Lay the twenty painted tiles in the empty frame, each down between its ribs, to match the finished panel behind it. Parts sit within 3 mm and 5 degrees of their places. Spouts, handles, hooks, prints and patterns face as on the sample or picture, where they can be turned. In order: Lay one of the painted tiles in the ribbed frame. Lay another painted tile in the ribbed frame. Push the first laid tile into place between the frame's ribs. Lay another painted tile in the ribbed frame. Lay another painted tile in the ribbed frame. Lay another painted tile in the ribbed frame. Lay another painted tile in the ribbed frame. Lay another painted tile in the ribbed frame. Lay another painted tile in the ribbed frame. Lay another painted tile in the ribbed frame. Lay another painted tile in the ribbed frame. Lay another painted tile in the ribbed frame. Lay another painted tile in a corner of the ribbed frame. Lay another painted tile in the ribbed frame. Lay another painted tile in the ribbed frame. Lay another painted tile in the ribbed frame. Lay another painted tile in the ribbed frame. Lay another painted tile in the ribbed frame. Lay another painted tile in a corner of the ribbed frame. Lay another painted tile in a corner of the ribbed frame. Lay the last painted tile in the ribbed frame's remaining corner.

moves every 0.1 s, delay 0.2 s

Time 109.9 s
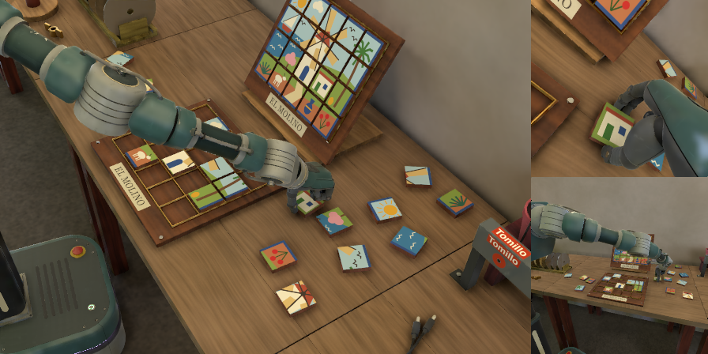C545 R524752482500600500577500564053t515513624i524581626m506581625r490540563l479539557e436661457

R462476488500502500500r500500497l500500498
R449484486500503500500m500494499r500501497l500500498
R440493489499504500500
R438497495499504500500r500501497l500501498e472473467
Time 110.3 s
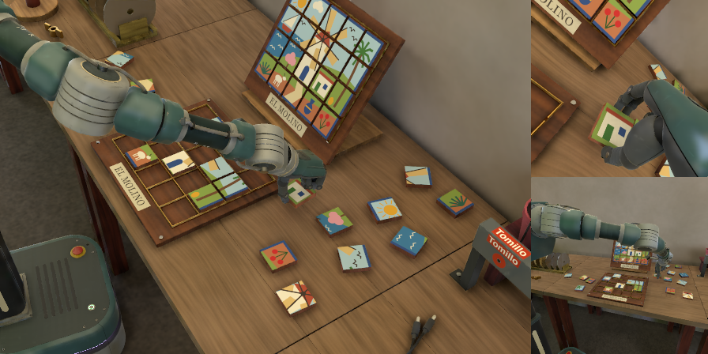C545 R514743479501600500578500562052t515512625i523580625m506580625r490540560l479540554e428649440

R448499503500503500500e479478478
R460499507501502500500e487486487
R468500509502502499500r500501499l500501499e487496489
R469500509502502499500e481504486
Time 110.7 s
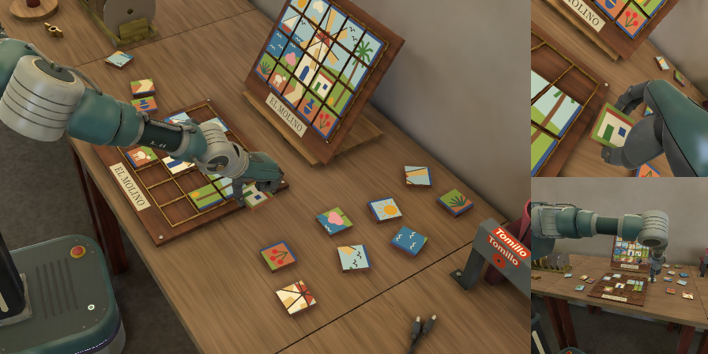C545 R493741477502600500581498559053t515512625i523580625m506580625r490541557l478540552e419640430

R467500511501502498500e478510485
R466500515501502498500r500501499e478512487
R466500519502502497500
R467501520502502497500
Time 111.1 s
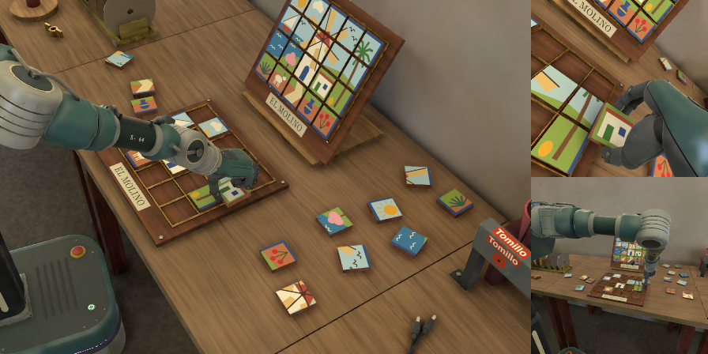C545 R481742481504600502582496557053t515512625i523580625m506580625r490542556l478541551e410642424

R466502526502503496500
R464505531502503496500
R469508529503503496500
R479510521503502496500
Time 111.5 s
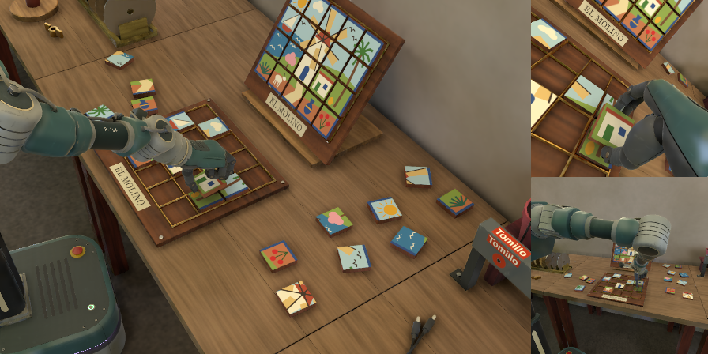C545 R468742490508600505584491554052t515512625i523580625m506580625r490543556l478541551e407645422

R489508512502501497500
hold
hold
hold
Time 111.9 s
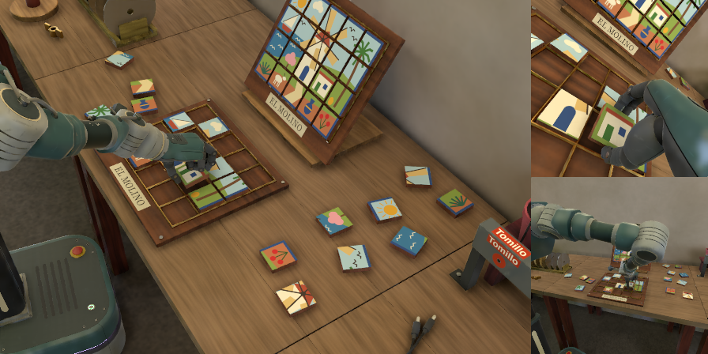C545 R461746498513599507584485552052t515512625i523580625m506580625r490543556l478541551e408649424

hold
hold
R499500500
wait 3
R498501500
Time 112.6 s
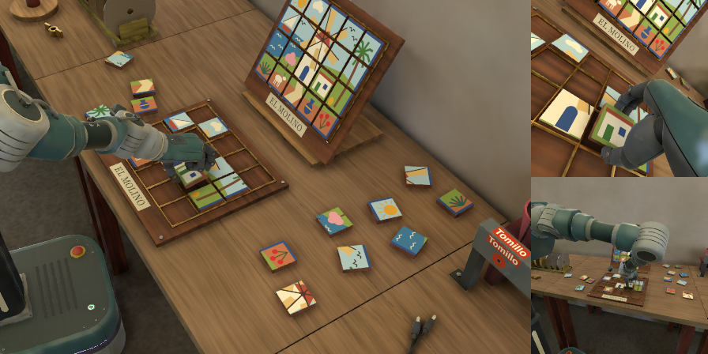C545 R461746498513599507584485552052t515512625i523580625m506580625r490543556l478541551e408649424

R497503500500499499500
R497506500
R497507500500499500500
R499506500t499514499i500493500
R499504500
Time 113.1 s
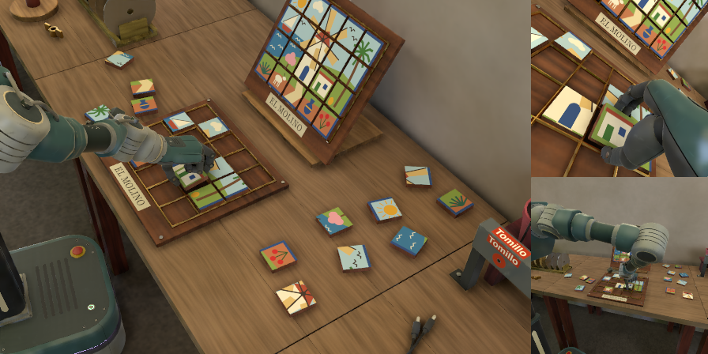C545 R460748497513599508584485553052t515512625i523580625m506580625r490543556l478541551e408650424

hold
hold
Rt502514498
hold
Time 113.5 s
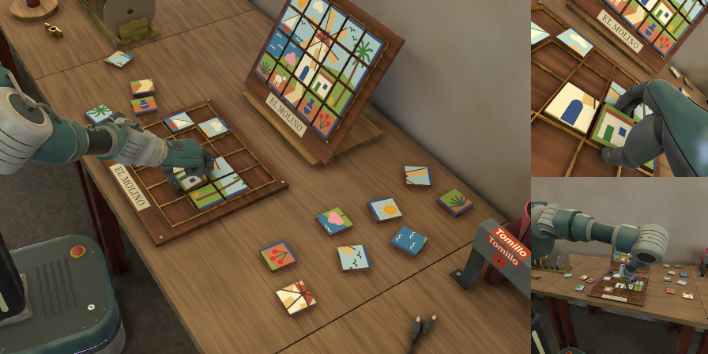C545 R460749497513599508584485553052t513512625i524580626m506580625r490543556l478541551e408651424

hold
R499500501500502500500t500507500i500497500m500497500
R499500502500503500500t499500500i500499500m500499500
R499500502t499499500i500501500m500501500
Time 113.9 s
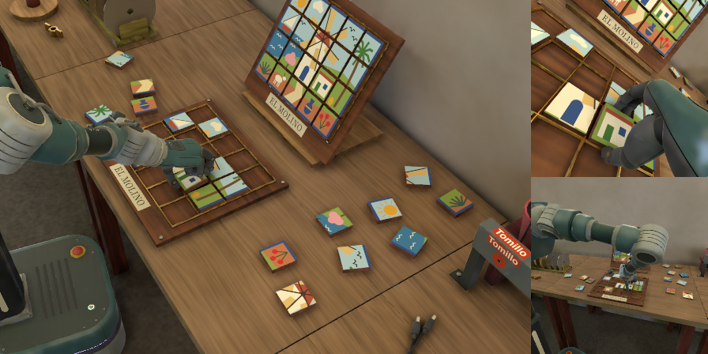C545 R460750497513599508584485552053t514512624i524580626m506580625r490543556l478541551e408651424

Rt500499500i500502500m500502500
Rt500499500i500503500m500503500
R499498501t500498500i500503500m500503500
R499493501t500493500i500508500m500508500r500500503l500499501
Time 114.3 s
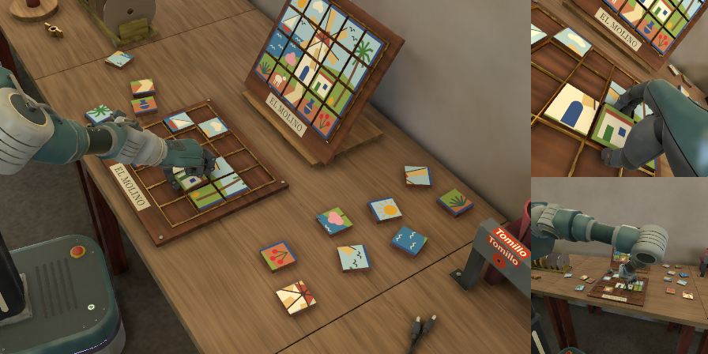C545 R460750497513599507585485550057t514510625i524582626m506583626r490543556l478541551e408651425

R499488499500501500500t501494500r500499504l501498505
R500483491500505500500r500498507l500499504
R503482479499510501500l500499503
R508485463499518503500r499500503l500500502
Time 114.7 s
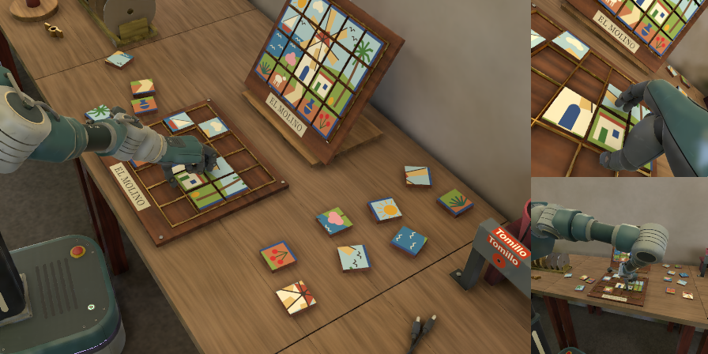C545 R460746496513599507586485548070t514504625i524590626m506590626r490541560l478540555e407649423

R512491450499525504500r500500502
R517496442499530504500r500500502l501500502
R521498441499532504500r500500502
R526499441499532504500r500500502l500500502
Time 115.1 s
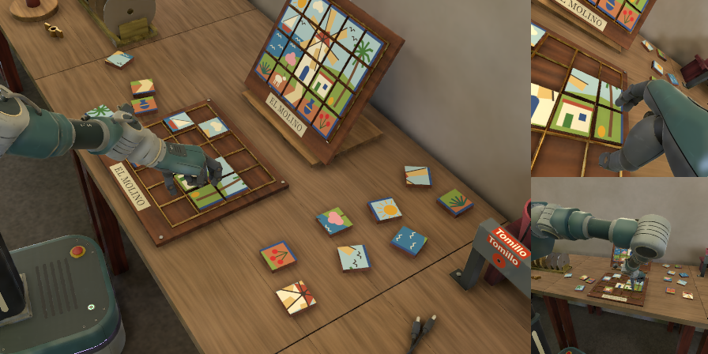C545 R465742478510600503598490520071t515504625i524590626m506590626r490541564l478539557e402642419

R530500443500532504500l500500502
R534499446501531504500r500499501
R537499449501531503500
R541499452500532502500
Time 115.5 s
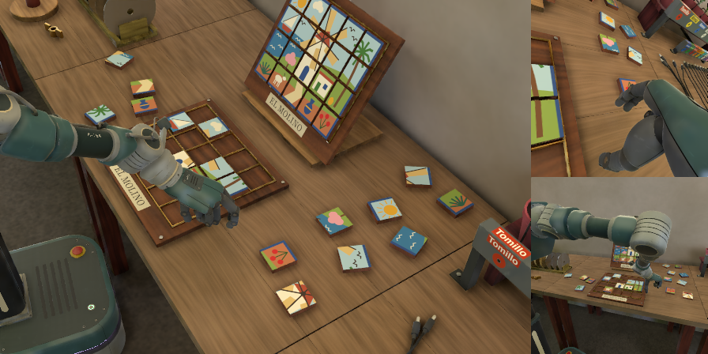C545 R477742455504600500597496476071t515504625i524590626m506590626r490541566l478539559e402642419

R544499454500532502500e526514516
R548499458501532502500e532516522
R551498461501531501500e536521528
R548503468500529501500
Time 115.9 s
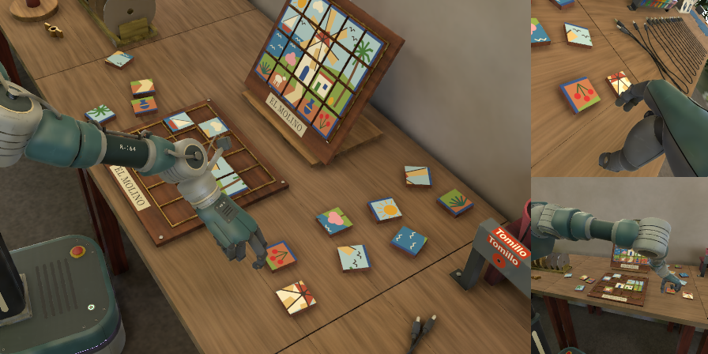C545 R494742435501600500577499437071t515504625i524590626m506590626r490540566l478539560e410646425

R544506473500526500500
R535509481500521500500
R525512487499515500500
R513510494499508500500
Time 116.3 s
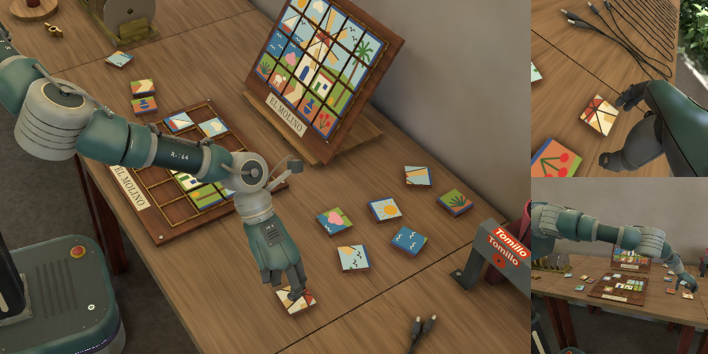C545 R513744423500600501550501413071t515504625i524590626m506590626r490540566l478539560e425657439

hold
R498500500499501499500
hold
R498499501
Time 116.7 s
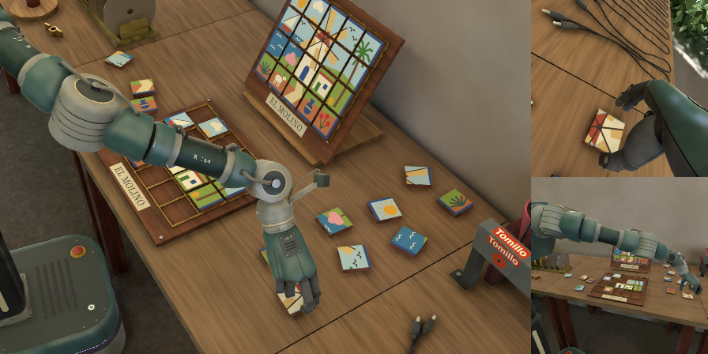C545 R516747422500600501543501410071t515504625i524590626m506590626r490540566l478539560e429661446

R499503501500499500500
R498513501500498500500
R497520501500497500500
R497519502
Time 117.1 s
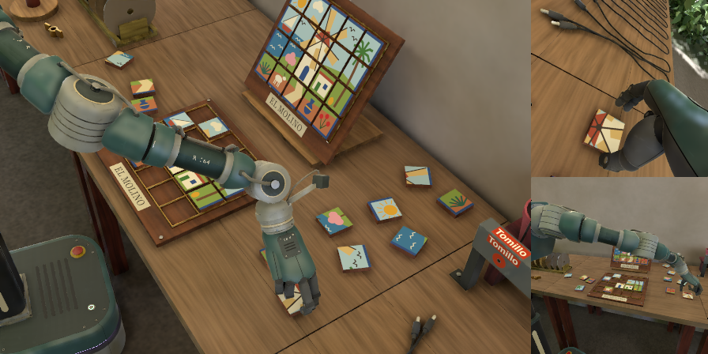C545 R516749421500600500544500410071t515504625i524590626m506590626r490540566l478539560e430662448

R498512501
hold
R497501501
R497501501
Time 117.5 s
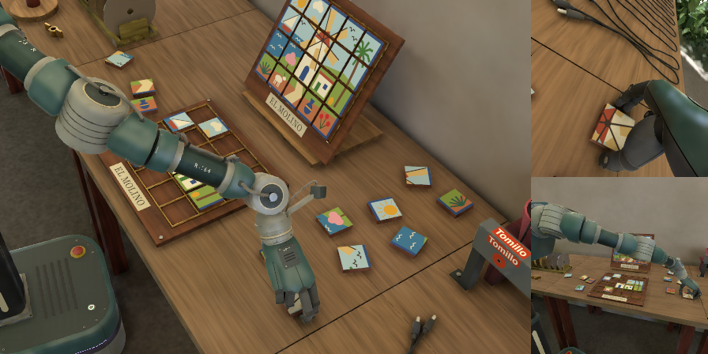C545 R516754421500600500545500411071t515504625i524590626m506590625r490540566l478539560e431666451

hold
Rt500501500i500501500m500498501
R497499501t500506500i500495500m500493501
R497497501t500511500i500491500m500488501
R497497502t500511500i500491500m500488500
Rt500508500i500491500m500495500
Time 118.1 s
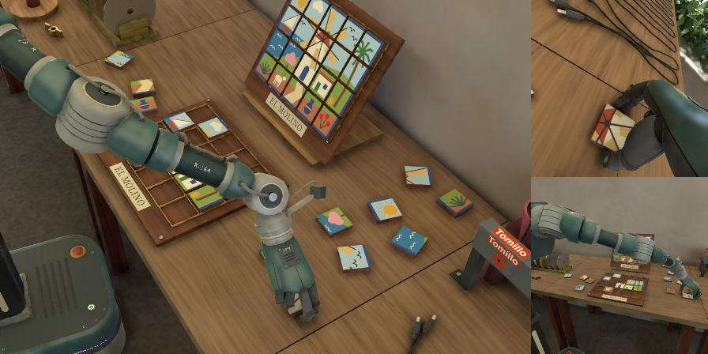C545 R516754421500600500545500411061t515509625i524585626m506585626r490540566l478539560e431666451

Rt500498499i500496499m500500499
R497497501t500500499i500500499m500497499
R497490501t501507500i499499500m500495499r500500498l501500499
R497480501t501514500i499497500m500493499r500500497l501500497
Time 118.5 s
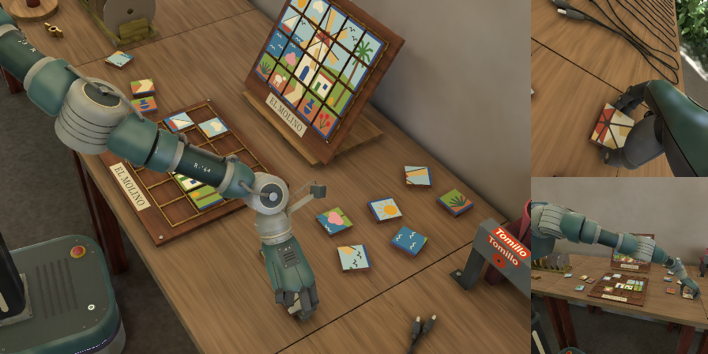C545 R516754422500600500545500411056t515509624i524580625m506581625r490540566l478539560e430665451

R495472507t501514499i499494500r500500497
R490469517t501513498i500492499m500492498r500500497l501500497
R482474532500499500500m500491498r500500497e490478478
R475482544t500513499r500500497l500500498
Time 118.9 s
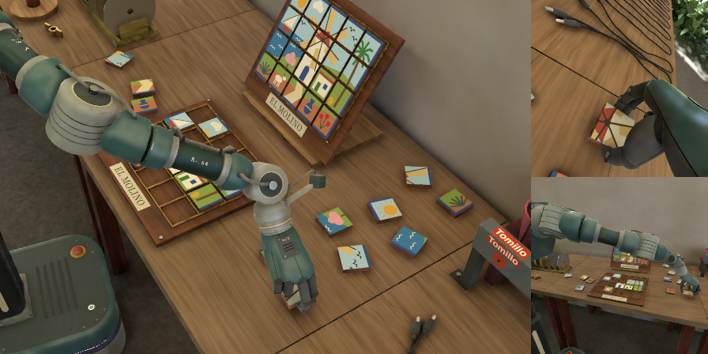C545 R515745424500600500545500411053t515512624i524580626m506580625r490540563l479539556e427659443

R471491554500498500500r500500497l500500498
R469496558
R469499559500498501500i499494500m499493499r500501497l500501498
R468500558
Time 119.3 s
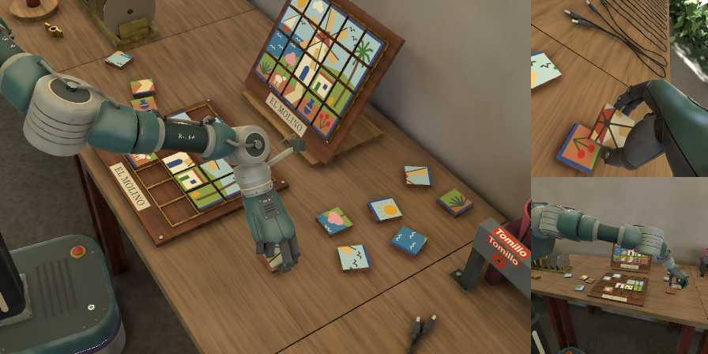C545 R505741444501600500547500412053t515511624i524579625m507579625r490540560l479539554e423654437

R469500558500499501500e506504508
R469500558500499500500i500494499r500501499l500501498e508503510
R469499559500498500500
R469499558
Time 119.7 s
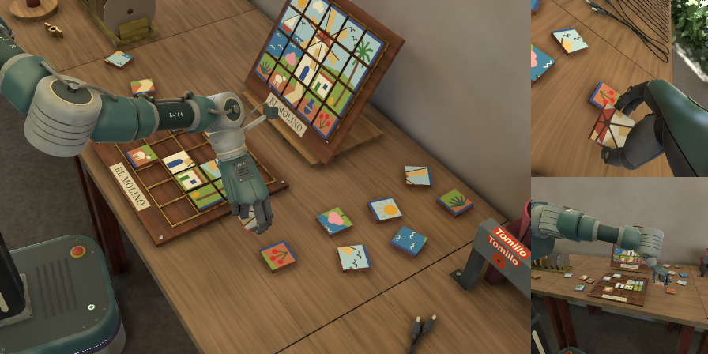C545 R493741467501600500548500412053t515512624i524579626m506579625r490541558l479541552e425655439

R468500558499499500500r499501499
R469500558497499499500
R469500559496498498500e518516534
R469500559495498498500r500501499e518516538
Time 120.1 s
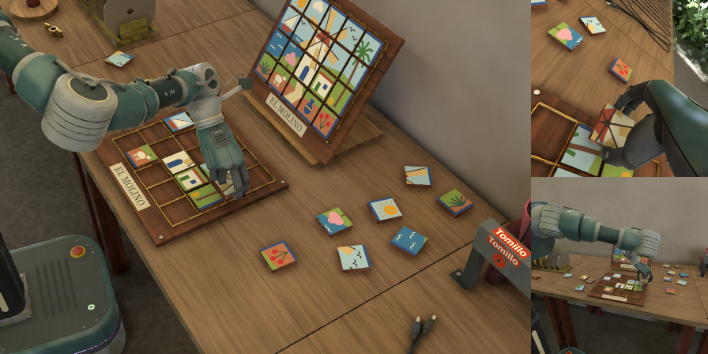C545 R481741490502600498550498413053t515512625i524579625m506579625r490542556l478541551e430660447

R470502556495499497500e516519541
R471505552495499497500e512522543
R476510541495499498500e508520538
R483512529496499498500e504516531
